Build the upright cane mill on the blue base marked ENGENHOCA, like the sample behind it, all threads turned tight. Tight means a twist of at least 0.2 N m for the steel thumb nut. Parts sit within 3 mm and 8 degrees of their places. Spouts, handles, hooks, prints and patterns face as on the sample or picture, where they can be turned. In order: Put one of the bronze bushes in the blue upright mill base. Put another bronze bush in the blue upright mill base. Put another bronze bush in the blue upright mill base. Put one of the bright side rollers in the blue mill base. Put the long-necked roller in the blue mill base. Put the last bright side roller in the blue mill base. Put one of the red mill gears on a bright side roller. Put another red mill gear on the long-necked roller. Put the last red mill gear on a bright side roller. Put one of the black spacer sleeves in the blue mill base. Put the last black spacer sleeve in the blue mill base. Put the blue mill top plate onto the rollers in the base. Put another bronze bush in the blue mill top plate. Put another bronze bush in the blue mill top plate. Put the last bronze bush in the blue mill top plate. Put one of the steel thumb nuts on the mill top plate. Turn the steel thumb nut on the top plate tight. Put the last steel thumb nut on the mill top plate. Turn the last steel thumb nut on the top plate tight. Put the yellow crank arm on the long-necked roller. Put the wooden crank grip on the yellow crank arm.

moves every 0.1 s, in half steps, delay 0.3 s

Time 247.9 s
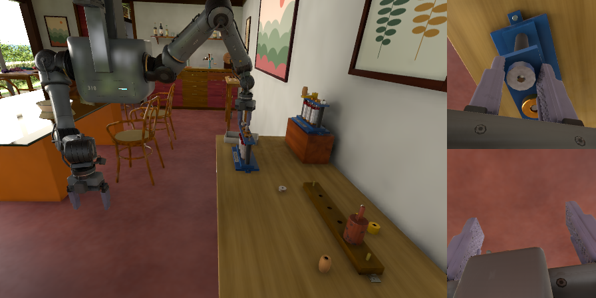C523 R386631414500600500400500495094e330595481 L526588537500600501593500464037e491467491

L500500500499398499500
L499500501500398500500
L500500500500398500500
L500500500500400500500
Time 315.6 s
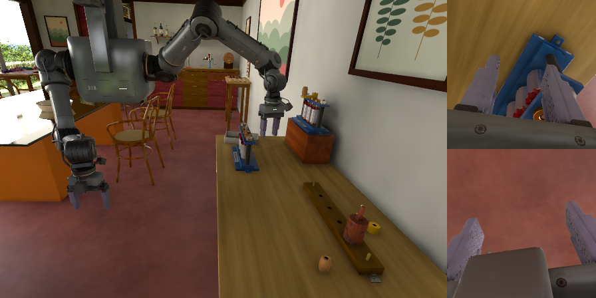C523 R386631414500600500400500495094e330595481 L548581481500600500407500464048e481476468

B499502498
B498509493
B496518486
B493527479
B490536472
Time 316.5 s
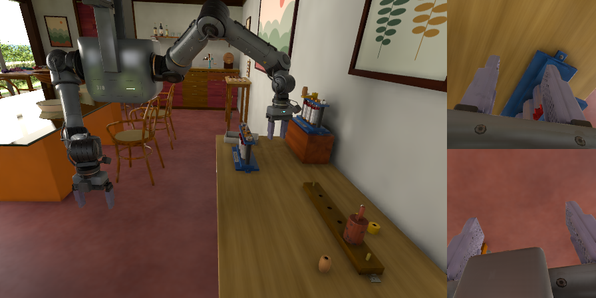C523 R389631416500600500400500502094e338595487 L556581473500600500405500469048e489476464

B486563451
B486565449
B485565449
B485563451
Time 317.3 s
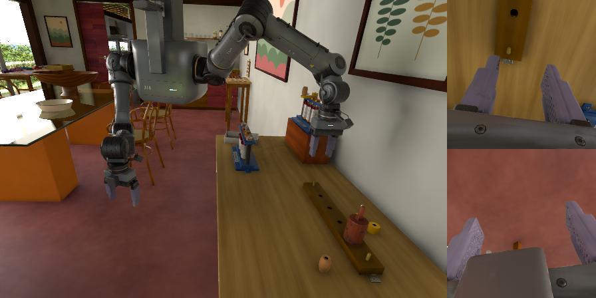C523 R411631425500600500405500530094e382595508 L587581431500600500400500498048e520476442

B491537471
B493528478
B495519485
B497510492
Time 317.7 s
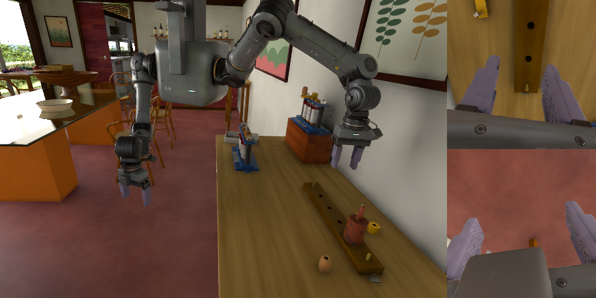C523 R421631426500600500409500542094e402595512 L597581410500600500401500511048e531476430

hold
hold
hold
hold
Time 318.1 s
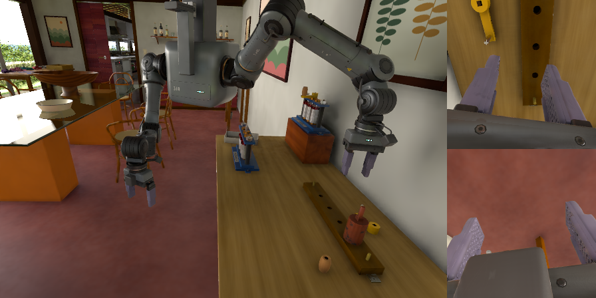C523 R425631426500600500412500547094e411595513 L600581402500600500401500516048e535476424

hold
L514514491500494500500
L528530482500486500500
L540548475500480500500
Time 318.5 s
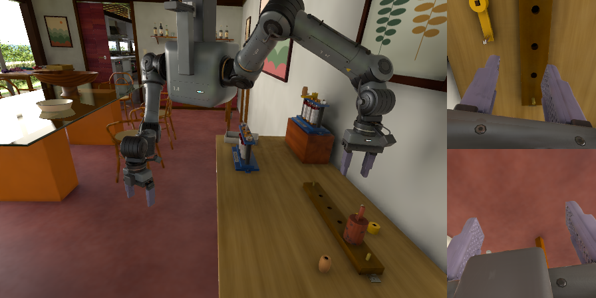C523 R424631426500600500412500547094e410595513 L599581402500600500401500516048e535476424

L547564470500476500500
L550572470500474500500
L550574470500474500500
L546576472499476499500
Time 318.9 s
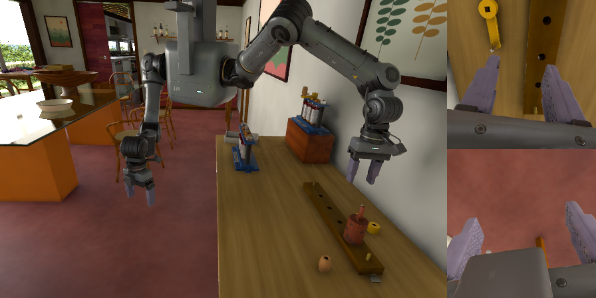C523 R424631426500600500412500547094e411595513 L604587398500600500400500506048e542481424

L539574476499480499500
L524562484499488499500
L512546493500494500500
L504524496
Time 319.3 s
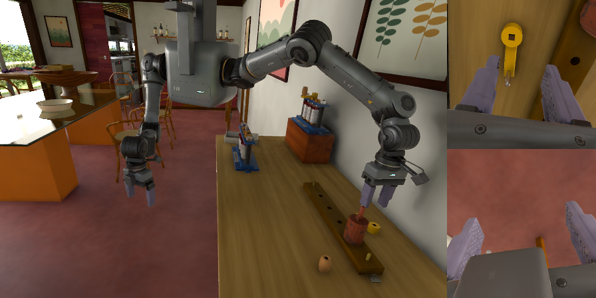C523 R424631426500600500412500547094e411595513 L615604392500600500401500487048e557494424

L501506499
hold
hold
L499520501
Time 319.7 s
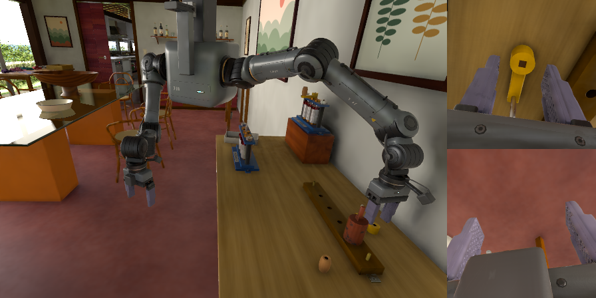C523 R424631427500600500412500547094e411595513 L619614389499600500402499481048e563503425

L499538501500502500500
L501540501
L500532500500502500500
L500518500
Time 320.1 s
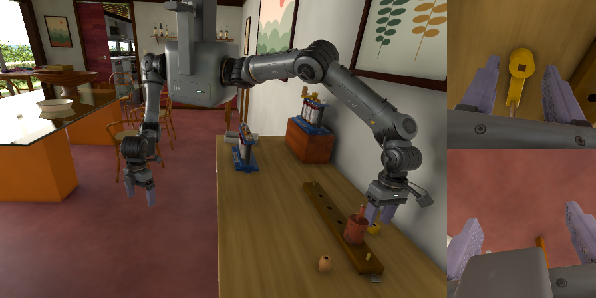C523 R424631426500600500412500547094e411595513 L619617389500600500402500481048e563504425

hold
hold
hold
L500500500499500499469
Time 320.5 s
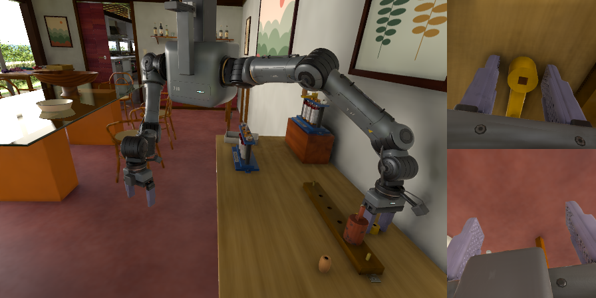C523 R424631426500600500412500547094e411595513 L619623389500600500402500483048e565509425

hold
hold
hold
hold
hold
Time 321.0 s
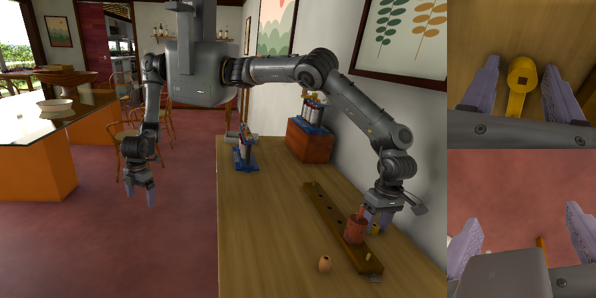C523 R424631426500600500412500547094e411595513 L619623389500600500402500483048e564509425

hold
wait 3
L499474501500498500500
L495448506501492501500
L486426515501478501500
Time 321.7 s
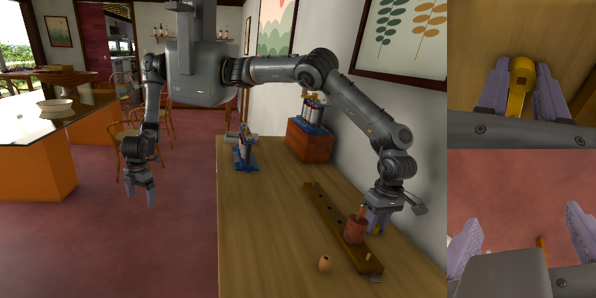C523 R424631426500600500412500547094e411595513 L619623389500600500402500483029e564509425

L481412526501466499500e469412507
L477406530501458499500
L473406535501454501500
L473406535501452501500
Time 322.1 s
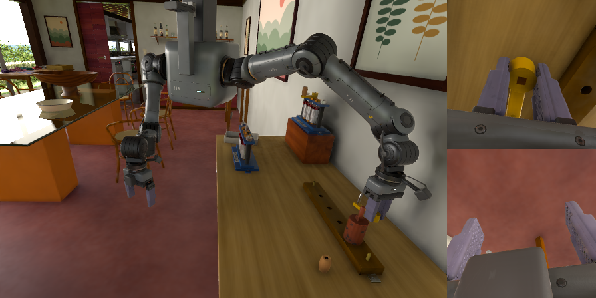C523 R424631426500600500412500547094e411595513 L617610392500600499404500471029e561500425

L473406535501452501500
L473408535501454501500
L474414533501456501500
L477432530503460500500
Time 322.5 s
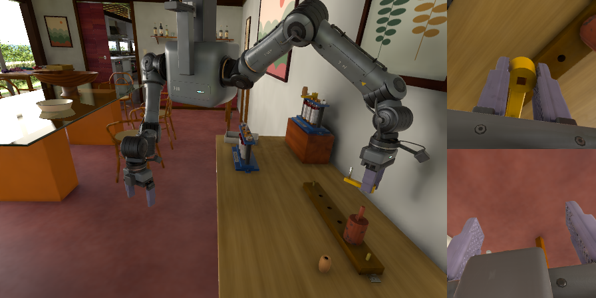C523 R424631426500600500412500547094e411595513 L611589399500600500420500440029e553479429

L481456523501468499500
L489478512500482500500
hold
hold
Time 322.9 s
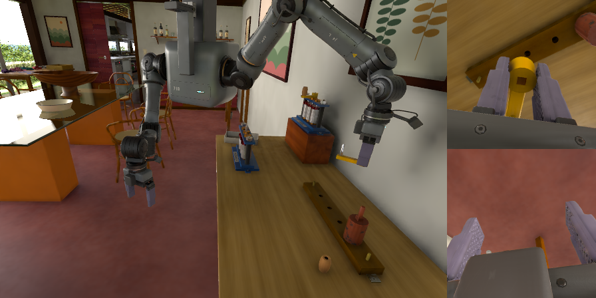C523 R424631426500600500412500547094e411595513 L606572406500600500443500418029e544464437

L500500500
hold
B498495500
B494487500
B490479500
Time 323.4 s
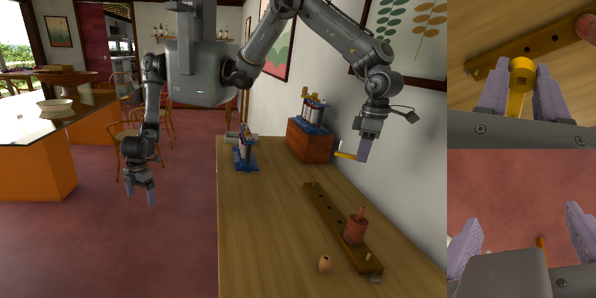C523 R424631426500600500412500547094e411595513 L605571407500600500447500415029e543462438

B486471500
B483464501
B480457501
B477451501
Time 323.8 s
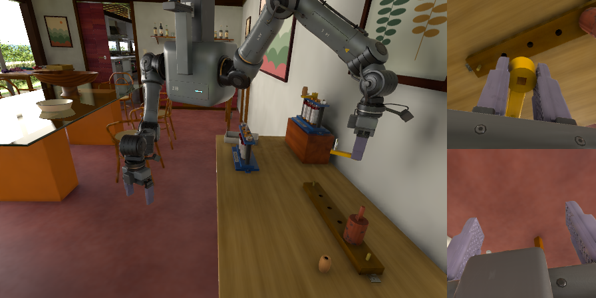C523 R421631430500600500412500547094e407595517 L601570411500600500447500415029e539462443

B474446501
B473443500
B472441500
B472440501
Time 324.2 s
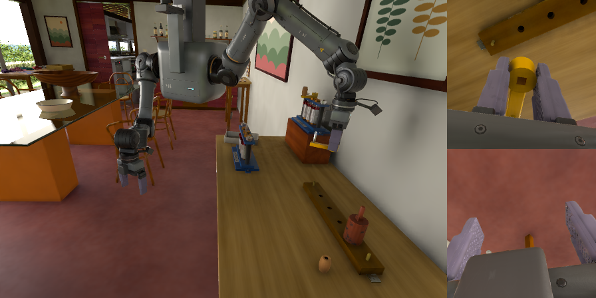C523 R409631447500600500411500547094e395595534 L589571428500600500448500415029e527462459

B472440501
B472441501
B473444501
B475448501
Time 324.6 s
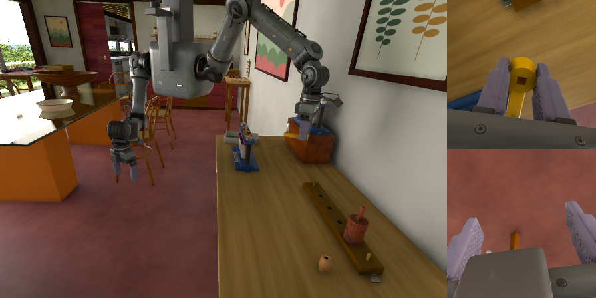C523 R392631470500600500411500546094e377595557 L572571452500600500448500415029e510462483

B477452500
B480458500
B483465501
B487472501
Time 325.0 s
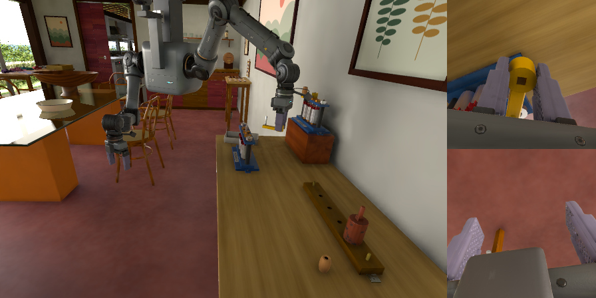C523 R375631493500600500411500546094e361595579 L555571475500600500448500415029e493462505

B491480500
B494488500
hold
hold
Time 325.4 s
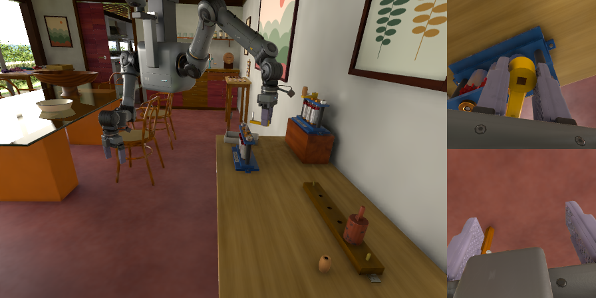C523 R364631508500600500411500546094e350595594 L544571490500600500448500415029e483462520

hold
hold
hold
hold
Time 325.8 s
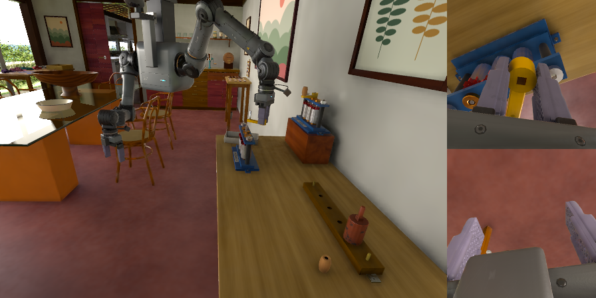C523 R362631510500600500411500546094e348595597 L543571493500600500448500415029e481462523

hold
L489494512500484500500
L477492528500464500500
L465488541500446500500
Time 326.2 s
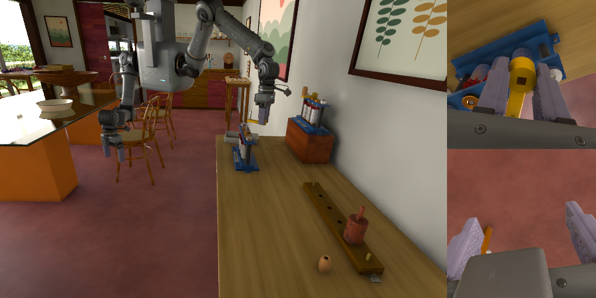C523 R362631510500600500411500546094e348595596 L543571492500600500448500415029e481462523

L458486551501434501500
L454486555501428501500
L455492554501428501500e463470528
L463518542500444500500e473494499
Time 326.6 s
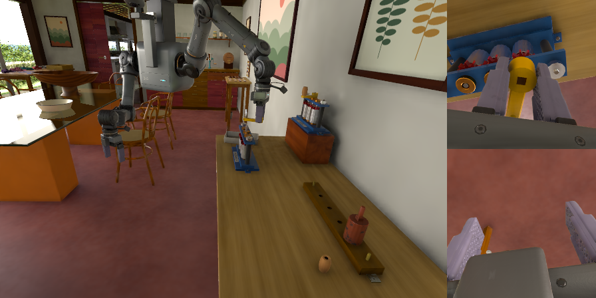C523 R362631510500600500411500546094e348595596 L538569498500600500471500404029e477457526

L475542526500464500500
L488544513501482501500
L499534504
L501518501
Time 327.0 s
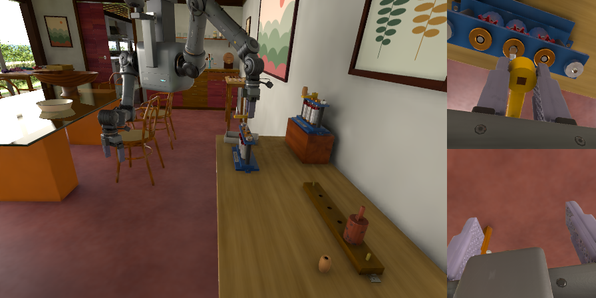C523 R362631510500600500411500546094e348595596 L528569509500600500521500402029e470452531

hold
hold
hold
hold
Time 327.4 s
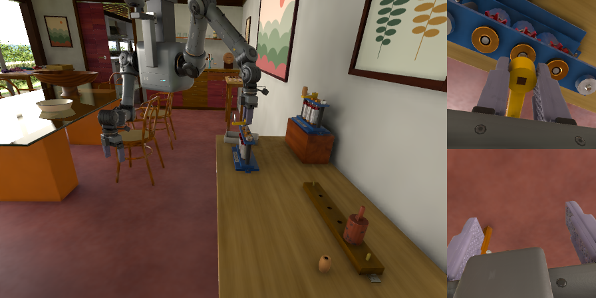C523 R362631510500600500411500546094e348594596 L527577511500600500529500404029e472455527

L500502497499498499500
L500508497499496499500
L501510499
L501510499
L500510500
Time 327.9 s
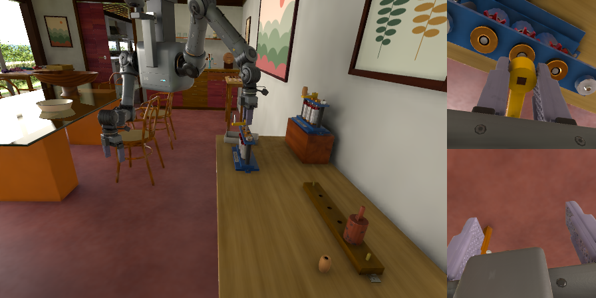C523 R362631510500600500411500546094e348594596 L527578511500600500530500405029e472455527

L500510500
L500512500
L500514500
L499516501
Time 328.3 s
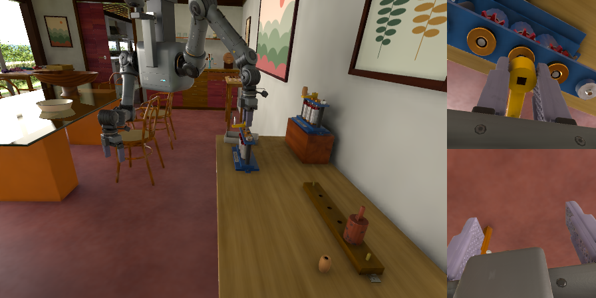C523 R362631510500600500411500546094e348594596 L527580510500600500531500405029e473456526

L499518501
L499520501
L499520501
L499520501
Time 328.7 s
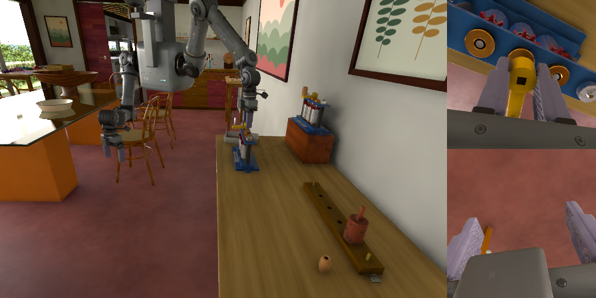C523 R362631510500600500411500546094e348594596 L527581510500600500531500405029e474457526

L497520500
L497520500
L499520501
L499516501500500500500
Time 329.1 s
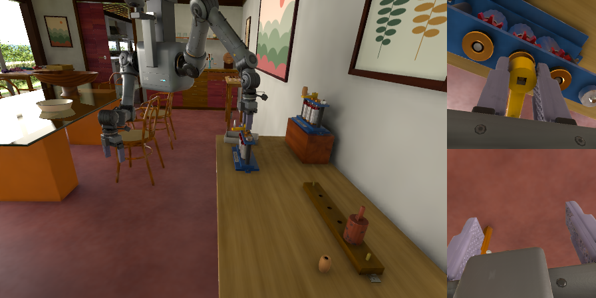C523 R362631510500600500411500546094e348594596 L527584510500600500531500405029e475458525

hold
hold
L497504500
L497500500500500500510
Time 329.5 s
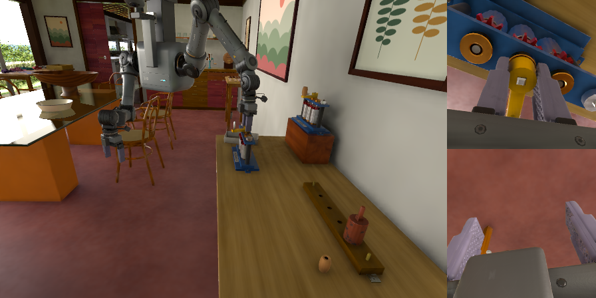C523 R362631510500600500411500546094e348594596 L527585510501600500531500405029e475459524

hold
hold
L500500500
hold
hold
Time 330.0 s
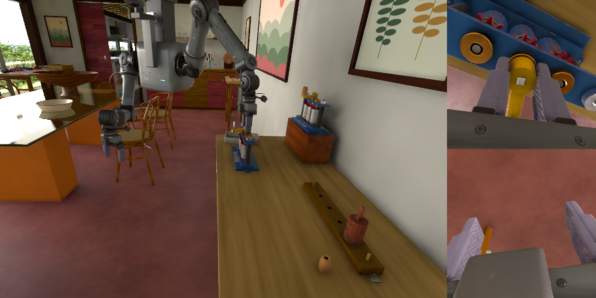C523 R362631510500600500411500546094e348595596 L527585510501600500531500405029e475459523

hold
hold
L500478500500502500505
L504456496500508500500
L515454478500532500500
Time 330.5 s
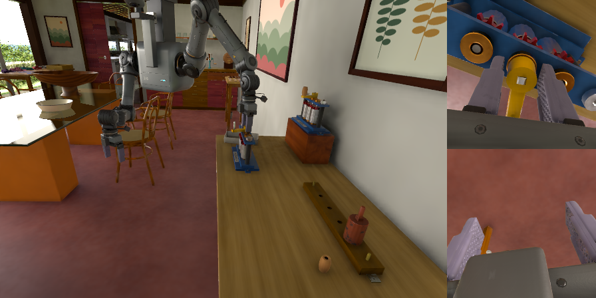C523 R362631510500600500411500546094e348594596 L527585510501600500531500405039e475459523

L528464461500556500500
L535484451500572500500e512518484
L538502448500580500500
L538508448500580500500
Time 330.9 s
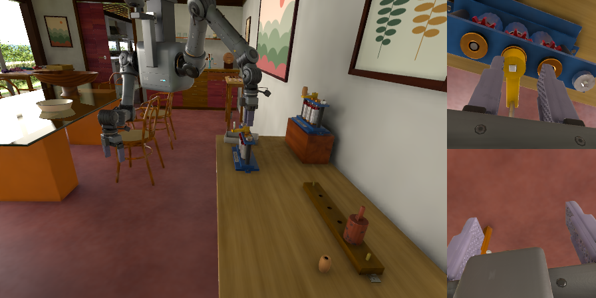C523 R362631510500600500411500546094e348594596 L529577507501600500514500401044e472456525

L535508451500576500500
L528508461500560500500
L520506472500542500500
L511502485500522500500
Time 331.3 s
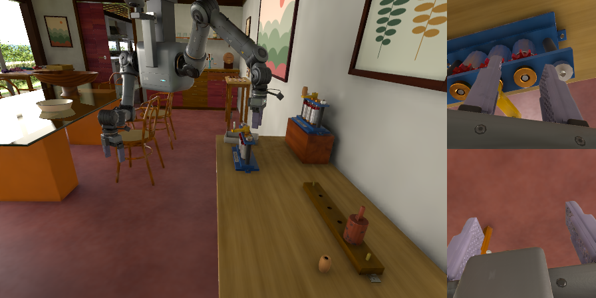C523 R362631510500600500411500546094e348595596 L537577496500600500455500411044e476463520

hold
hold
hold
B501502499
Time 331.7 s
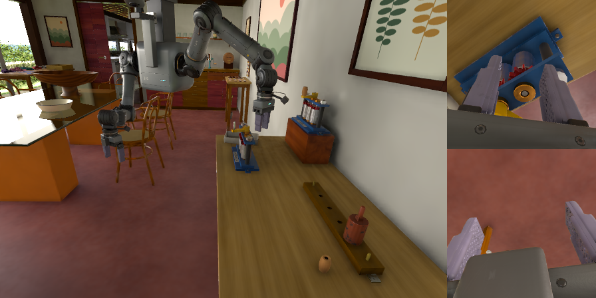C523 R362631510500600500411500546094e348595596 L541578491500600500433500426044e479468516

B504508497
B508517493
B512527489
B515535485
B519542482
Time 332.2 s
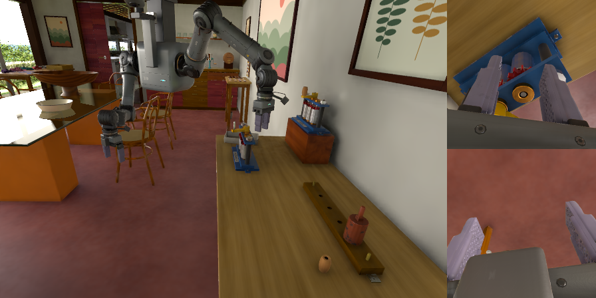C523 R362631510500600500411500546094e349595595 L541578489500600500433500426044e479468515

B522547480
B524552478
B526556476
B527559475
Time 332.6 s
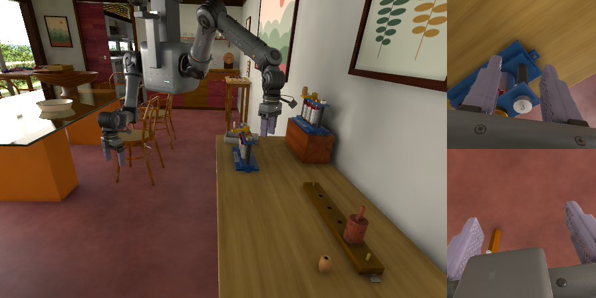C523 R368631499500600500413500550094e358595585 L546578471500600500430500429044e485468499

B528560475
B528560475
B527559475
B525556476
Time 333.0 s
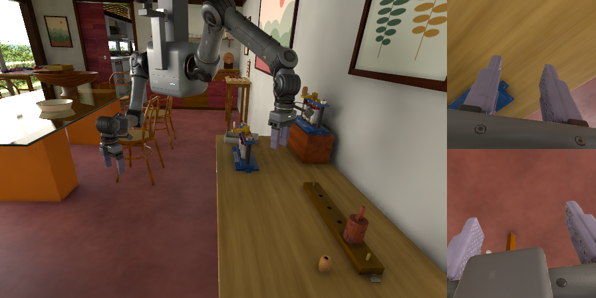C523 R376631480500600500417500556094e372595567 L551578439500600500425500434044e492468472

B524551478
B522546480
B518540483
B515533486
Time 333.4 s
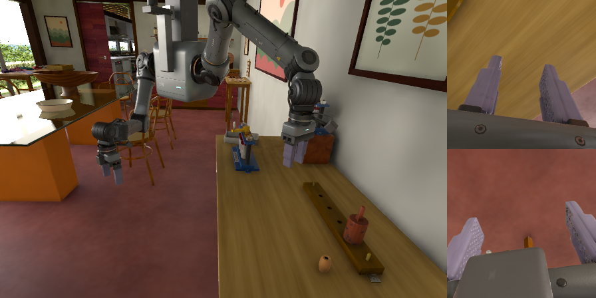C523 R383631459500600500422500563094e386595547 L554577405500600500420500440044e498468442

B511525489
B507517493
B503508497
hold
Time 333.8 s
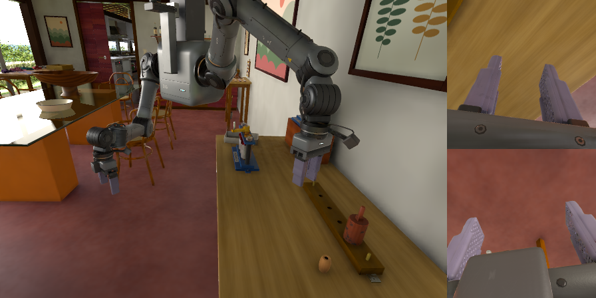C523 R387631444500600500426500567094e394595532 L555577381500600500417500445044e501468422

hold
hold
hold
L508510483500520500500
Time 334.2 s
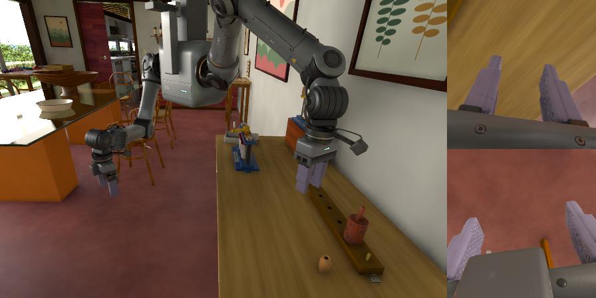C523 R387631441500600500426500568094e396595528 L555577375500600500416500446044e501468416

L515528470500540500500
L521548457500558500500
L526562445500572500500
L529570442500576500500
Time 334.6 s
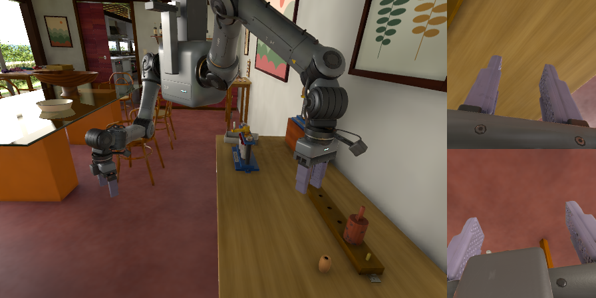C523 R387631441500600500426500568094e396595528 L555579374500600500413500451044e502469416

L529572442500576500500
L525574447499572501500
L521574454499562501500
L516562471499538499500
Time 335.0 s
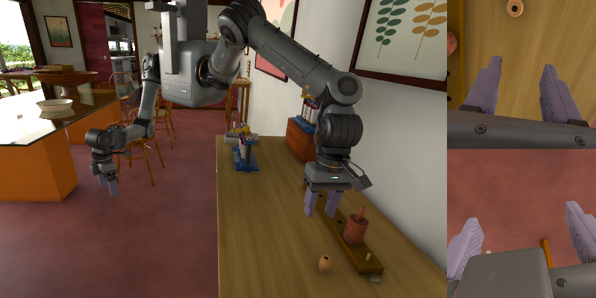C523 R387631441500600500426500568094e396595528 L561591363500600501400500500044e509485407

L508546486499516499500
L501526496499506501500
hold
hold
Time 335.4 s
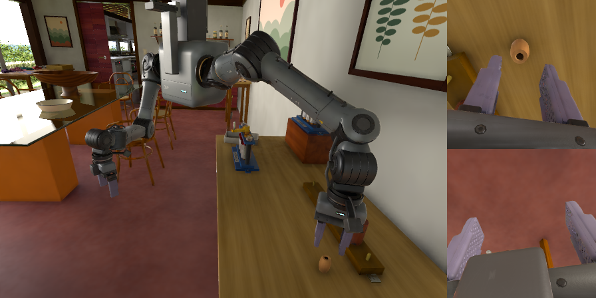C523 R387631441500600500426500568094e396595528 L566607353500600501410500543044e518503403

hold
L499516499
L500530500
L501538501
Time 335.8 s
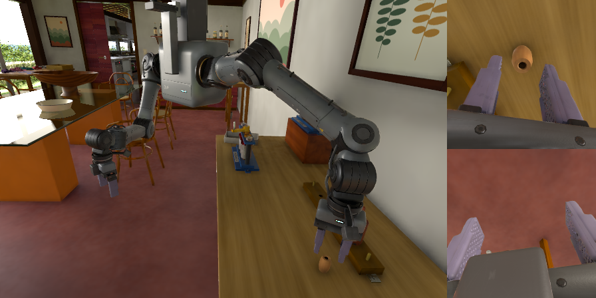C523 R387631441500600500426500568094e396595528 L566610353500600500411500546044e520506403

L500538500
L500532500
L500524500
L501514501
